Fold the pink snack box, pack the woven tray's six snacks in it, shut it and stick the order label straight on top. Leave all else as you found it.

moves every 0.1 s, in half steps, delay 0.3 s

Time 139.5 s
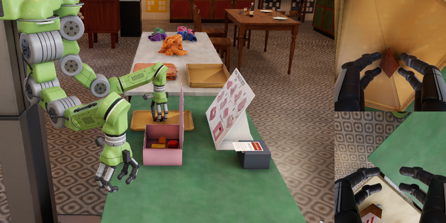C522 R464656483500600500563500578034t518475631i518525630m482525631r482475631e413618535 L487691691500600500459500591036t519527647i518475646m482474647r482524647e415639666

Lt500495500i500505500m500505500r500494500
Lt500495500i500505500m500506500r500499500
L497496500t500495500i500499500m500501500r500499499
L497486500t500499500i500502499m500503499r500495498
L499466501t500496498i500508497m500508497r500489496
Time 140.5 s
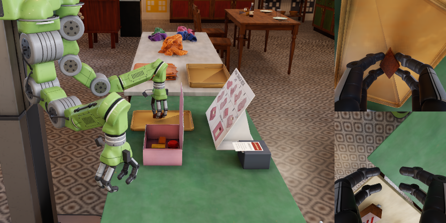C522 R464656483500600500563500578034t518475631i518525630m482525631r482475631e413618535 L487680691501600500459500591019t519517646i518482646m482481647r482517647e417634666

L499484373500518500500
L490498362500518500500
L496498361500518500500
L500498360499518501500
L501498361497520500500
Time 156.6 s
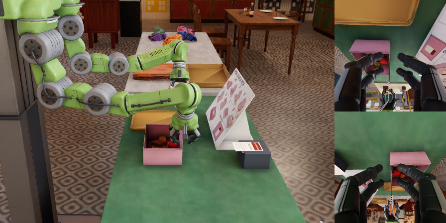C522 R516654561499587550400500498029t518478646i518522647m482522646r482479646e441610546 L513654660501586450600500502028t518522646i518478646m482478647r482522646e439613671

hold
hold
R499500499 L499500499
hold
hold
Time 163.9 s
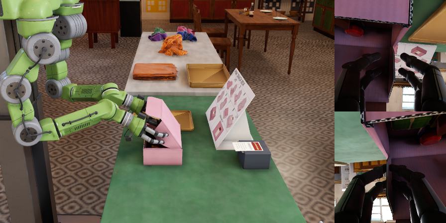C522 R496665583590545498505495600000t519491646i518504645m482508646r482494646e372642547 L487666639589545503494504600048t518533647i518469646m482469647r482531647e362641670

L475462600488490533500e470492406
L512440596478482535500
L538422574472476539500i500498500
L555408552465466544500
L563402529459450547500
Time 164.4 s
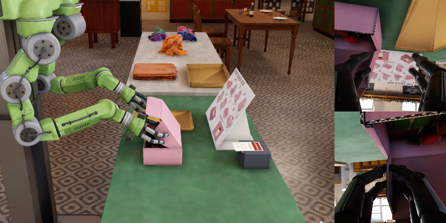C522 R496665583590544498505495600000t519491646i518504645m482508646r482494646e372643548 L476659656576565503488510599088t518553647i518448647m482448647r482552647e354637658

L564400502455436548500
Re499492499 L552414477460436539500e625452510
L535436456468440528500
L525452450474444525500
L524458445475444523500
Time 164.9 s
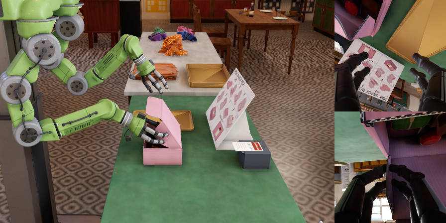C522 R496665583589545498505495600000t519491646i518504645m482508646r482494646e372642547 L489637661547588501442530575089t518553647i518447647m482448647r482553647e400630657

L521468413475432523500
L520480373474420525500
L502498354479430522500
L483516360488450516500
L479522385493474507500
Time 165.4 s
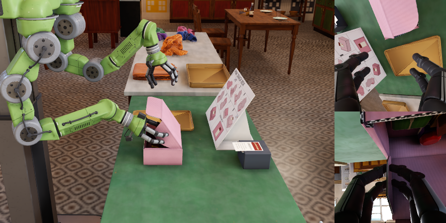C522 R496665583590545498505495600000t519491646i518504645m482508646r482494646e372642547 L495628641525597501405524522089t518553647i518447647m482448647r482553647e418612651

L490518414
L497510451497500500500
hold
Rt499518491r501517491 L499502499
hold
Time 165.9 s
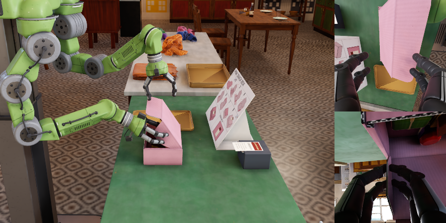C522 R496665583590545498505495600000t519491646i518504645m482508646r482494646e372642547 L493632615517599501402517497089t518553647i518447647m482448647r482553647e421609642

hold
hold
hold
L497500503
hold
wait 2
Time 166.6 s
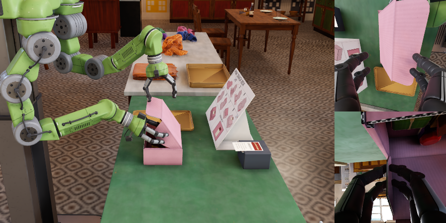C522 R496665583590545498505495600000t518491646i518504645m482508646r482494646e372642547 L493632614517599500402517498089t518553647i518447647m482448647r482553647e421609642

L497522500500500503500
L497540500499500507500
L499538501499500510500
L499522501499500510500
L497518500500500508500
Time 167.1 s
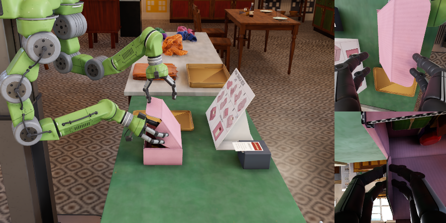C522 R496665583589545498505495600000t518491646i518504645m482508646r482494646e372642547 L492636615515599500401515498089t518553647i518447647m482448647r482553647e422612642

L497516500500500508500
L497510500
hold
Lr500501500
hold
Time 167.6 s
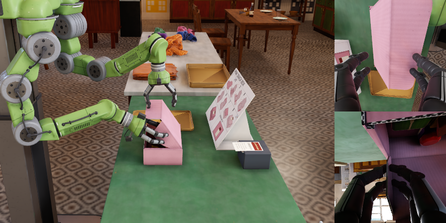C522 R496665583590545498505495600000t518491646i518504645m482508646r482494646e372642547 L492641615507600500400507498089t518553647i518447647m482448647r482552647e424611642

Rt501514493i500486493m500483491r500513493
Rt500505498i500495498m500494497r500504498
Rt500499500i500501500m500501500r500499500
Ri500501500m500501500r500499500 Lr500502499
Rt500499500i500502500m500501500r500498500
Rt500498500i500502500m500502500r500498500
Rt500495500i500508500m500505500r500493500 Lr500502500
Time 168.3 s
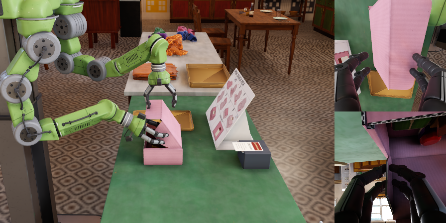C522 R496665582590544498505495600001t518489647i518505646m482510647r482493646e372642547 L492641615507600500400507498089t518553647i518447647m482448647r482552647e424611642

Rt500491499i500512500m500509499r500490500
Rt500494500i500511501m500507500
Rt500498500r500494500
hold
hold
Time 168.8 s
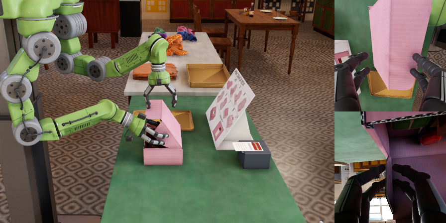C522 R496665582590544498505494600019t518481647i518516646m482517646r482484646e372642547 L492641615507600500400507498089t518553647i518447647m482448647r482553646e424611642

R490500502t500495500i500506500m500506500r500494500 Lr500501501
R479500499499498499500t500489500i500512500m500511500r500489500
R460506498493492499500t500484500i500516500m500516500r500484500
R442508495489486500500t500482500i500518500m500518500r500482500
R425504484492488506500t500486500i500515500m500515500r500485500
R420496466498496511500
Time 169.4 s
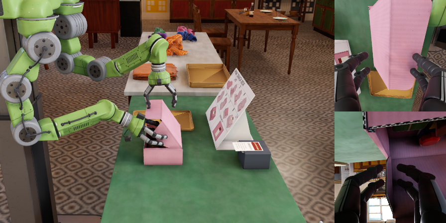C522 R493665582590544499504495600036t518474647i518526647m482526647r482475646e369641545 L492641615507600500400507498089t518553647i518447647m482448647r482554647e424611642

R445496430499500521500e428472515 Le496492502
R481498397500502530500e446498587 L499500501
R537496405498502540500e536536616 Lr500500499
R584496434499500548500
R625500466499498557500
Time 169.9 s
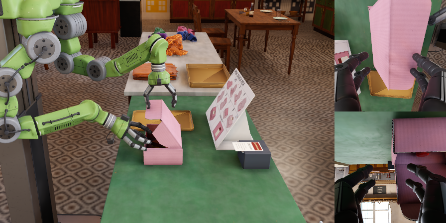C522 R478666572584554502498500600070t518457647i518543647m482543647r482458646e352635546 L492641614507600500400507498089t518553647i518447647m482448647r482554647e423610642

R643506488498498564500
R646506511498500561500
R638508525499500554500 Lr500498501
R615520542499500542500
R592532554498500531500 Lr500497501
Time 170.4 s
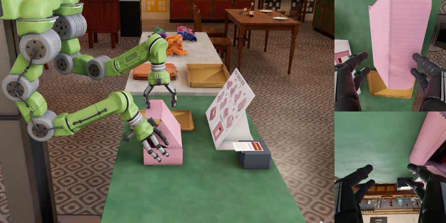C522 R503669559551586502497500600070t518457647i518543647m482543647r482457646e405640558 L492641615507600500400507498089t518553647i518447647m482448647r482555646e423610642

R556544558505500521500
R519548553512500514500
R489544541513500507500 Lr500498501
R475532529
R476518516
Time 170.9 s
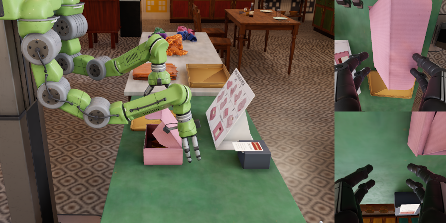C522 R527677571522597503497497600070t518457647i518543647m482543647r482457646e437629562 L492641615507600500400507498089t518553647i518447647m482448647r482554647e423610642

R482506508 Lr500498500
hold
hold
hold
hold
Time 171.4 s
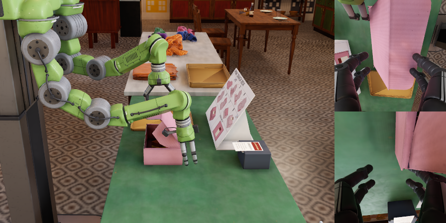C522 R523682576521598508497493600070t518457647i518543647m482543647r482457646e434631563 L492641615507600500400507498089t518553647i518447647m482448647r482552647e423610642

hold
hold
L493526499500500503500r500499500e499510501
L487554499499500507500e493518504
L484568499e487530505
Re503502500 L487566499e487538505
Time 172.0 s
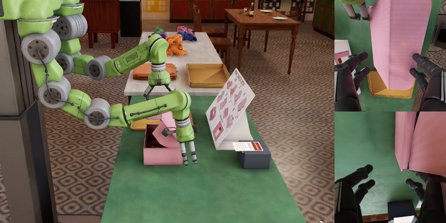C522 R523682576520598508498492600070t518457647i518543647m482543647r482457646e434631563 L492643615506600500400506498089t518553647i518447647m482448647r482552647e423610642

L493566499r500499500
L500564500
L507560501
L513550501
L510538501t501497501r500496501
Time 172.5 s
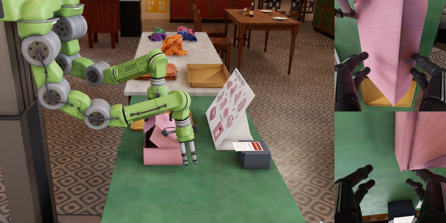C522 R523682576520598508498493600070t518457647i518543647m482543647r482457646e434632563 L490660614503600500400503498091t518555646i518447647m482448647r482554646e420619643

L503530500
L496526502r500495501
L492526500t500496500
L489530500t500496500m500501500r500495500
L486536500
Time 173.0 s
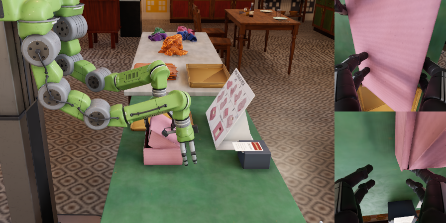C522 R523682576520598508498492600070t518457647i518543647m482543647r482457646e434632563 L491669614504600500400504498092t519555647i518447646m482446647r482555646e420625644

L486538500t500496500
Ri500499500 L487536502i500503501m500504501r500495500
L490530502i500505502m500506502
Lt499496500i500506502m500507502
Lt499497500
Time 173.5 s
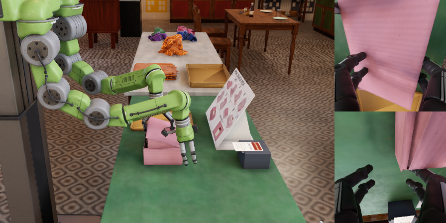C522 R523682576521598508498493600070t518457647i518543647m482543647r482457646e434632563 L489673614508600499400508497095t519554647i518443645m482443645r482554646e416629645

Ri500500499 Lt500495500i500512502m500512502r500491501
R500498497 L493518502t500491501i500517502m500518502r500486501
R508482477 L479494502501502517500t500489500i500520501m500520501r500484500
R514462456i500501500 L468466502501502520500r500484500
R508444445 L473438502500502511500i500519501m500519501r500488500
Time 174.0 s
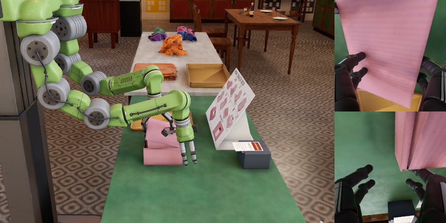C522 R523682576521598508498493600070t518457647i518542646m482543647r482457646e434632563 L489673614510600499400510497094t518553647i518442646m482442645r482552647e415629645

R494440442 L493424502500500500500i500509501m500509501r500492500
R488436442 L521426501501500484500t500507500i500491500m500491500r500510500
R484440447499500499500 L541448500501500476500t500510500i500486500m500486500r500516499
R479458464496496499500 L538480500501500479500r500516499
R483484486 Lt500504500r500510499
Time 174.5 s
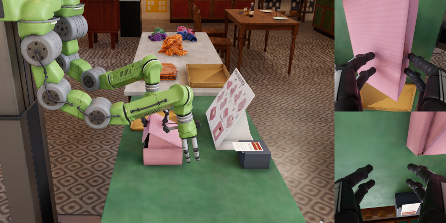C522 R524669563521597508497492600070t518457647i518543646m482543647r482457646e436628558 L487659614510600500400510498070t518544647i518459647m482458647r482542647e415623645

R493498499497498500500 Lr500503500
L499502501r500498500
L499502501t500498500r500496500
Lt500497500r500496500
L499498501500500500500
